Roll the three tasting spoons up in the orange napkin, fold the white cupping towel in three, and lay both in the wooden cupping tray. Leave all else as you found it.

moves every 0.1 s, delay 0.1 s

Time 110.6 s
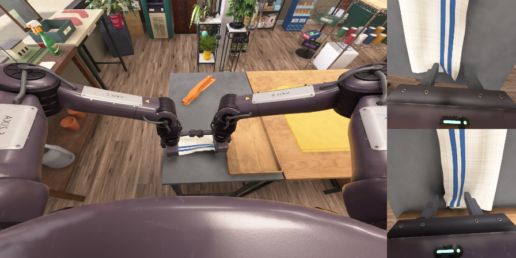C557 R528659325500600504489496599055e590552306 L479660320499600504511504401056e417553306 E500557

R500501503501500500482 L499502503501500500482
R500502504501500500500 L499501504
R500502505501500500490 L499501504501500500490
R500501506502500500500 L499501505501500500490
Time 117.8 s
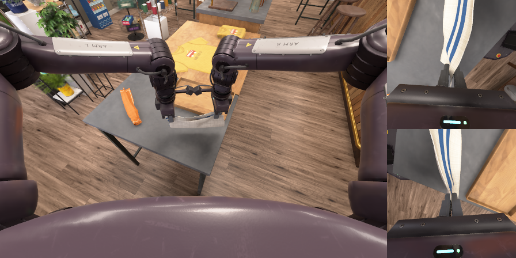C557 R526627349500600500489500599003e582533307 L477628344500600500511500401010e420532305 E500557

B504509494
B508518487
B512528479
B517536473
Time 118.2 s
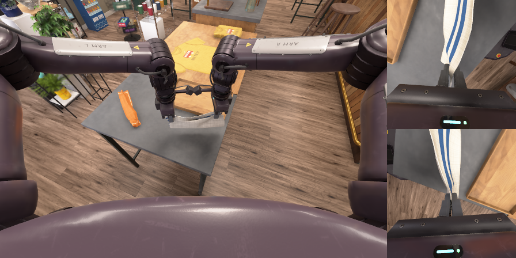C557 R525627349499600500489500599003e580533307 L476627344499600500511501401010e417532305 E500557

B520544468
B523550464
B525554460
B527557457
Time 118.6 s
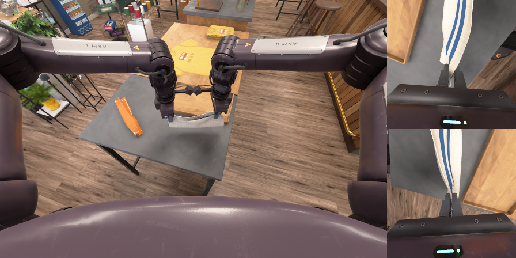C557 R526628349500600500489500599003e581533307 L476628344500600500511500401010e419532305 E500557

B528559455
B529560455
B528559456
B527556458
